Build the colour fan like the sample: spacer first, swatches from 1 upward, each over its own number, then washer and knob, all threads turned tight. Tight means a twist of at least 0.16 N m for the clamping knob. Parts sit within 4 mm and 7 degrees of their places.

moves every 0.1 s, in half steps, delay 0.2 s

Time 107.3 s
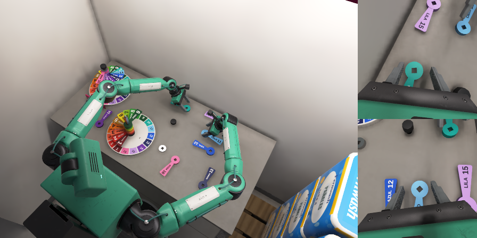C557 R538833441450584521539500592064e557773337 L513833487552584483468500405064e405757456

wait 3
L499508502
L503520504
L503528504
L502528501
L497520501
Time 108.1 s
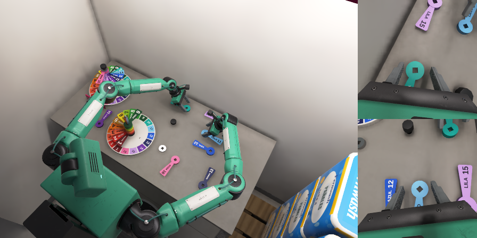C557 R538833441450584521539500592064e557773337 L514836488552584483468500405064e407761455

L496514498500500500496
hold
L499500497500500500479
hold
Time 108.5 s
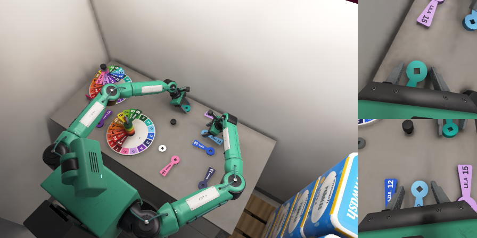C557 R538833441450584521539500592064e557773337 L514841488551584482468500405060e408764455

hold
L496498498
L496496498500500500493
L491484496500500500504
L485466490500502500500
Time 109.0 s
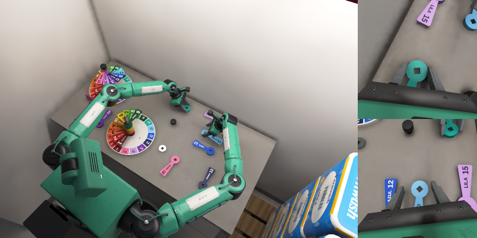C557 R538833441450584521539500592064e557773337 L514841488551584482468500405048e408764455

L462442481500508500500
L442428469500518500500e441442520
L426424461500534500500
L420430455500548500500
